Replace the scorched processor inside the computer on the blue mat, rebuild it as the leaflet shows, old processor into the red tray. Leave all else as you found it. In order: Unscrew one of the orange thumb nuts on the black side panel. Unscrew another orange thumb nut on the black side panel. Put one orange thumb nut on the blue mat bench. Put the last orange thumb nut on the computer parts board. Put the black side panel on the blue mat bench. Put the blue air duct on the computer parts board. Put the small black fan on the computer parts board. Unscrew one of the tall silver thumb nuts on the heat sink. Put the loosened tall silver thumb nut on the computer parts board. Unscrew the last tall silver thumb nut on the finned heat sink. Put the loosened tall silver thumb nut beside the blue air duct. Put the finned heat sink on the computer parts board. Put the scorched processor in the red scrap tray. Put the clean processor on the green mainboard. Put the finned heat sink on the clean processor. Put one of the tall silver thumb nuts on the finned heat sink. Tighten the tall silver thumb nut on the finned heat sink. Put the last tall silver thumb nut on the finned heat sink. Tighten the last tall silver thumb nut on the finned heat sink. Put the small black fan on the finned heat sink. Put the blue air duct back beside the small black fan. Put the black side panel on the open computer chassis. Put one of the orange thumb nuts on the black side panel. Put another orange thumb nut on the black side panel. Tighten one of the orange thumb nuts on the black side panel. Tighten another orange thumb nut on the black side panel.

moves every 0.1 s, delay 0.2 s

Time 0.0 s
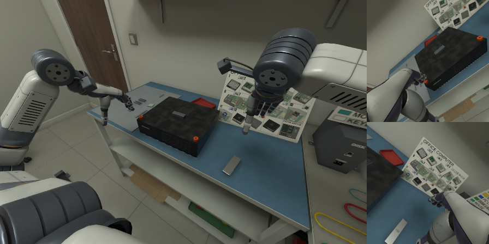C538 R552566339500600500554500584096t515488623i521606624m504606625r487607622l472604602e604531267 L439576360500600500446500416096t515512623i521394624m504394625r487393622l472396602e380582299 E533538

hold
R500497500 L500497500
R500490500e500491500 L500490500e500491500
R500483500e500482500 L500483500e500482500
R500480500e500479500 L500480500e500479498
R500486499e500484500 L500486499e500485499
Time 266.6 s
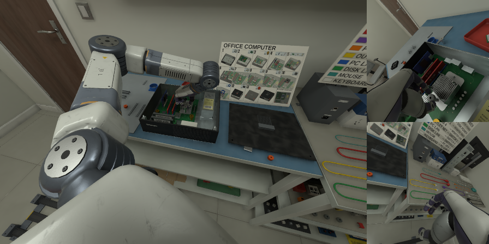C548 R614584253500600500571500571037t515520624i524573625m506573625r490540566l478539560e616545155 L503613381500600500586500450006t515468625i515437626m507457574r490459565l478461560e445547361 E545548

Lt501488496i502512496m500500497r500500497l501499498
Lt501484495i502515495l501499497
L500501500500508500500t501485495m500500497
L500501500500530499500m500500497r500500497l501500497
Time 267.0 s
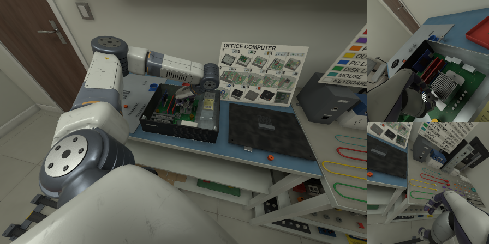C548 R614584253500600500571500571037t515520624i524573625m506573625r490540566l478539560e616545155 L503614380500600500587500450005t515467625i516438625m507457573r490459565l478461559e445548361 E545548

L500501500499551499500m500500497e462502489
L500500500500563499500m500500497r500500497l500500498
L500500500500566499500m500500497r500500497l500500498
L500501500500565499500
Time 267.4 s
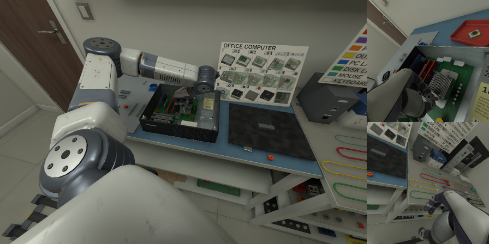C548 R614584253500600500571500571037t515520624i524573625m506573625r490540566l478539560e616545155 L503615381500600499565499424004t516467624i515439625m507456569r490459561l479461555e438548359 E545548

L500500500501562499500m500500497r500499497l500499498
L500500500501558499500
L500500500501554499500m500500497l500499498
L500500501500550499500
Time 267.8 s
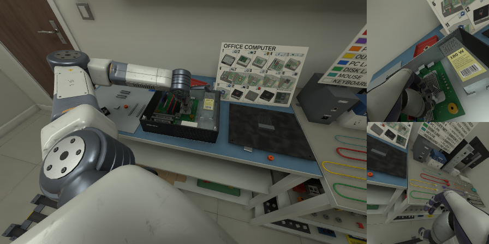C548 R614584253500600500571500571037t515520624i524573625m506573625r490540566l478539560e616545155 L503615380500600499484498401004t515467624i515439625m507456566r490459558l479460553e416554349 E545548

L500500501500546498500m500499498r499499499l500499499
L500500501500544498500
L501501501500543499500
L501501501501543499500
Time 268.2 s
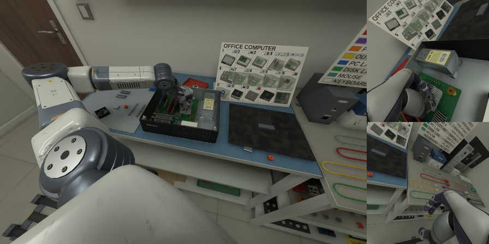C548 R614584253500600500571500571037t515520624i524573625m506573625r490540566l478539560e616545155 L503615380499600499425499434005t516467624i515439625m507456563r490458557l478459551e406557340 E545548

L501500501500543499500
L500501500500544500500
Re499500500 L501501500500548500500e525490521
L501501500500554500500
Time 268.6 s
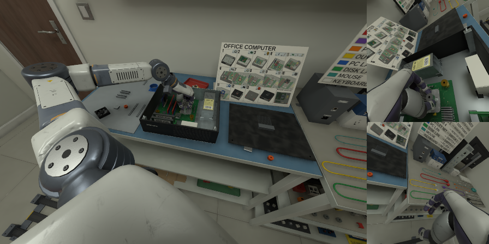C548 R614584253500600500571500571037t515520624i524573625m506573625r490540566l478539560e616545155 L503615380500600500401500486005t516467624i515439625m507455563r490458556l478458551e407557341 E545548

L500500501500559500500
L501501500500563500500e552487530
L501501500500566500500
L501501500500567500500t498485495r500499500e559489524
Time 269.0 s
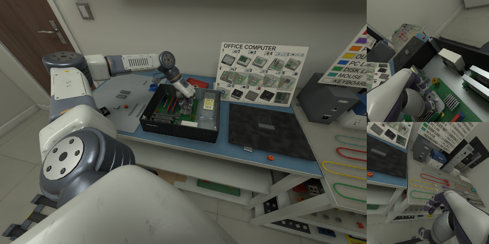C548 R614584253500600500571500571037t515520624i524573625m506573625r490540566l478539560e616545155 L503615380500600500415500552005t517467624i515439625m507455563r490458556l478458551e419553350 E545548

L500501500500567501500
L500500500501567501500e551492514
L501501500501567501500
L501500500501564502500t499488497i502511497e535493506
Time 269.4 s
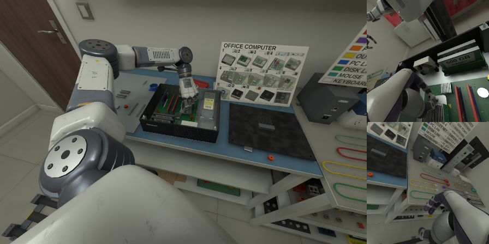C548 R614584253500600500571500571037t515520624i524573625m506573625r490540566l478539560e616545155 L503614380502600500486501599005t517467624i515439625m507455563r490457556l478458551e440549359 E545548

L501495500500544502500t500496499i501505499
L501490500500518502500t500501500i500499500
L500490500500482501500t499503500i499498500
L499493500501455501500t500505500i500496500e481501497
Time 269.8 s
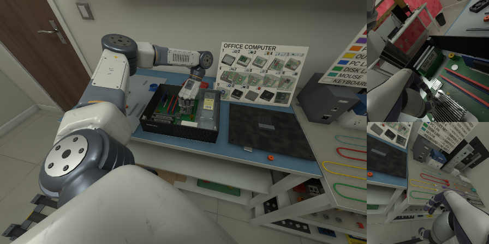C548 R614584253500600500571500571037t515520624i524573625m506573625r490540566l478539560e616545155 L503614380501600499562500579006t517467625i516438626m507455563r490457556l478458551e453547362 E545548

L498499501500438501500t500505500i500497500m500500501e470504495
L498500501500435501500t499503500i500497500m500500502r500500503l500501504
L499500501499434501500m500502507r500501504l500501503
L499500500499434501500m499501508r500504505l501502506e446507481
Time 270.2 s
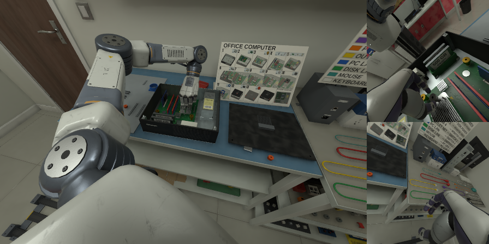C548 R614584253500600500571500571037t515520624i524573625m506573625r490540566l478539560e616545155 L503612380501600500520500598012t517472624i515435626m507455563r490457556l478458551e447547361 E545548

L499500500500434500500r500502505
L499500499500434500500m500500505r500500504l500500503
L499500499500438500500m500500502r500499503l500500502
L499500499500441500500m500500502r500500502
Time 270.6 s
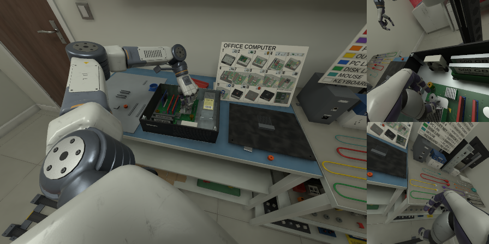C548 R614584253500600500571500571037t515520624i524573625m506573625r490540566l478539560e616545155 L503612381500600500437500577013t515473624i515433626m506457571r490460562l479461557e427550355 E545548

L500499499500447499500m500499502r500500502
L500499499500451499500l501500501
L500500500501455500500r500500501
L500500500501456500500
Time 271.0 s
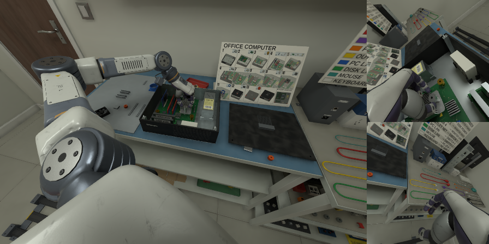C548 R614584253500600500571500571037t515520624i524573625m506573625r490540566l478539560e616545155 L503612380499600499400500509013t515473624i515433626m506457573r490460565l478461559e410556344 E545548

L501500500500457500500
L501500499500457500500
L501500500500455500500
L500500500500452500500
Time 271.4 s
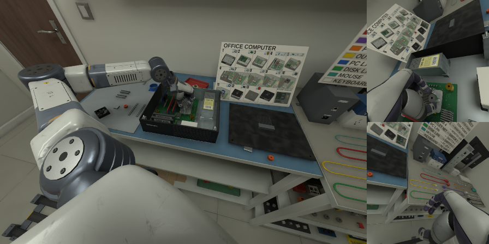C548 R614584253500600500571500571037t515520624i524573625m506573625r490540566l478539560e616545155 L503612380500600499413500451013t515473624i515433626m507456574r490459566l479461559e405558339 E545548

L500500501500449500500
L500500501500444501500e539485529
L501500500500439501500
L501500500500435501500e562480535
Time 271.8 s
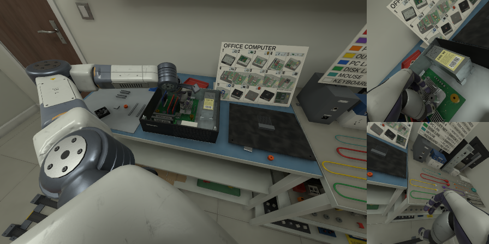C548 R614584253500600500571500571037t515520624i524573625m506573625r490540566l478539560e616545155 L503612380501600499460499409013t515473624i515433626m507456574r490459566l479461559e410556344 E545548

L501502500499435502500e563480530
L500500501499433502500
L500500500499436502500t500495500i500506500
L500505499499457502500e535498510
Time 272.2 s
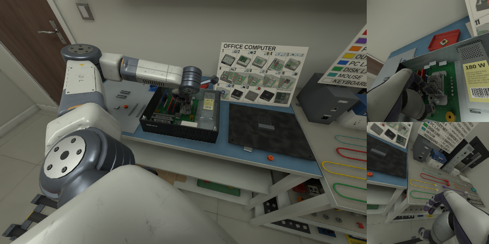C548 R614584253500600500571500571037t515520624i524573625m506573625r490540566l478539560e616545155 L503612380502600500541499409013t515473624i515433626m507456574r490459566l479461559e430549356 E545548

L500510499499480502500i500506500
L499509499t499495500
Lt500499500i501504499
Lt500494498i501509497m500500498r500500499l500500499
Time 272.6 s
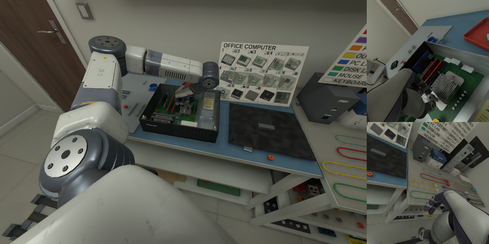C548 R614584253500600500571500571037t515520624i524573625m506573625r490540566l478539560e616545155 L503613381501600500586500449007t515469625i515437626m507456574r490459566l479461559e445547361 E545548

Lt501489496i502515495m500500497r500500497l500500497
Lt501486495i502516494
L500500500500511500500m500500497r500500497
L500501500500534499500m500500497r500500497l501499498
L500500500500554499500m500500497l501499498
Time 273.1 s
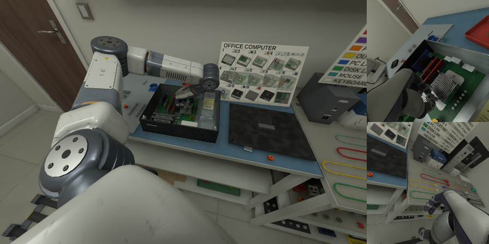C548 R614584253500600500571500571037t515520624i524573625m506573625r490540566l478539560e616545155 L503615380500600500586500449005t515467624i515439625m507456572r490460563l479461557e445548361 E545548

L500500500500564499500m500500497r500500497l501499498e447506481
L500500500500565499500m500500497r500500497l500500498
L500500499500564499500
L500500499501562499500i502514496m500500497r500499497l500500498
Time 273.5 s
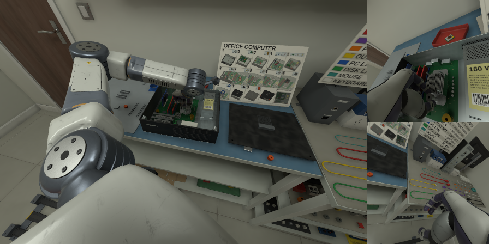C548 R614584253500600500571500571037t515520624i524573625m506573625r490540566l478539560e616546155 L503615381500600499532499405005t515468624i515439625m507456568r490459560l479459554e432550357 E545548

L500500500501557499500
L500500500501554499500
L500500500500548498500t501487496m500500497r500499499l500499499e477511480
L500500500500545498500
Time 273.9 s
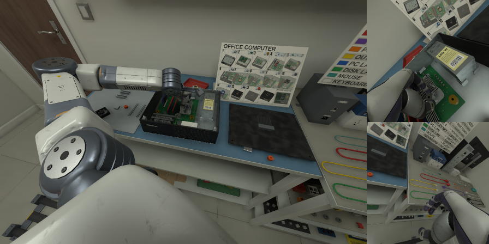C548 R614585253500600500571500571037t515520624i524573625m506573625r490540566l478539560e616545155 L503615380499600499453499412005t515467624i515439626m507456565r490459557l479459552e411556345 E545548

L500500501500542499500
L500500501500543499500r499499499
L500501501500542499500
L500501501500543499500
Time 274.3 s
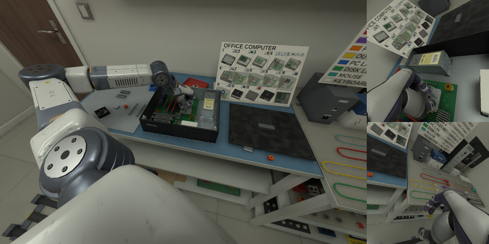C548 R614584253500600500571500571037t515520624i524573625m506573625r490540566l478539560e616545155 L503615380500600500411500454005t516468624i515439626m507456563r490458557l478459552e405558339 E545548

L500501500500545500500
Re500501500 L500501500500550500500e527489522
L500501500500555500500
L500500501500560500500
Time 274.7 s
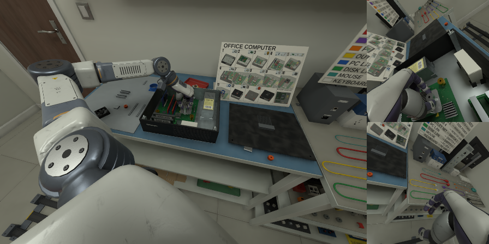C548 R614584253500600500571500571037t515520624i524573625m506573625r490540566l478539560e616545155 L503615380500600500401500511005t517468624i515439626m507456562r490457556l478458551e409556343 E545548

L500501500500563500500e554486530
L501501500500565500500
L501500501501566501500
L500501500501566501500e555492518
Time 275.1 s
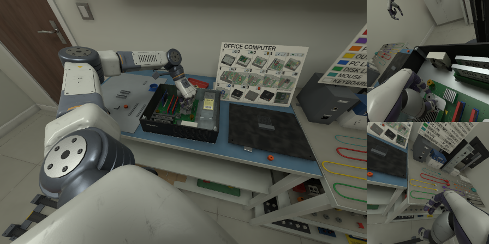C548 R614584253500600500571500571037t515520624i524573625m506573625r490540566l478539560e616545155 L503615380501600500440501580005t517468624i515439626m507456562r490457556l478458551e425552354 E545548

L500501500501566501500
L500501501500566501500
L501500501500560502500t499490497i502510496e532495505
L501494501501539502500t499497499i500503499
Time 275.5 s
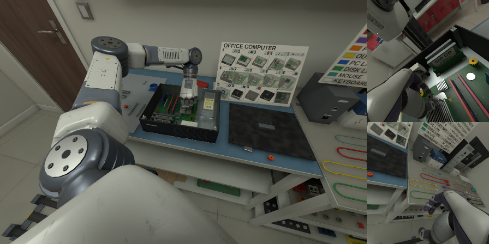C548 R614584253500600500571500571037t515520624i524573625m506573625r490540566l478539560e616545155 L503615380502600500524500597005t518468624i515439626m507456562r490457556l478458551e445548361 E545548

L500489501501511501500t500502500i500499500
L500490500501476501500t500504500i500497500
L499495500500451501500t500506500i500495499m500500501r500500501e480501497
L499500501500438501500t499504501m500500502r500502503l500502504e468505494
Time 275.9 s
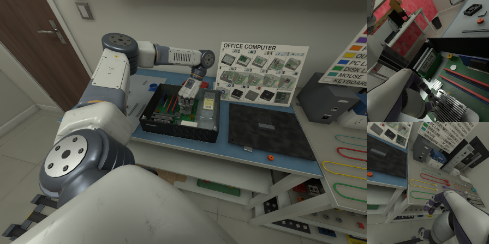C548 R614584253500600500571500571037t515520624i524573625m506573625r490540566l478539560e616546155 L503612380501600499560500580007t517468624i515437626m507456562r490457556l478458551e452546362 E545548

L499501501500434501500t498502500i499497500m500501507r500502506l500501503
L499500500500434500500r500501504l501502504e449506485
L499499500499434500500i500501500m499500506l501501504
L499499500500434500500m499499504r500500502l501501504
